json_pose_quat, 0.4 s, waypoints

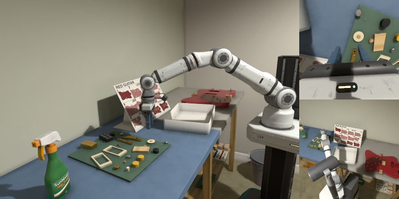R 586 -455 96, 1 0 -100, 83 55 1, 50. Base. Camera 1273 254 501, -68 -69 -26, -70 71 -5
{"arm": {"position": [0.586, -0.455, 0.096], "rotation": [0.002, 0.474, 0.881, 0.002], "gripper": 0.050}, "base": [0.000, 0.000, 0.000]}

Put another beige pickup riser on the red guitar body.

{"arm": {"position": [0.587, -0.453, 0.096], "rotation": [0.001, 0.474, 0.881, 0.001]}, "base": [0.056, -0.002, 0.063]}
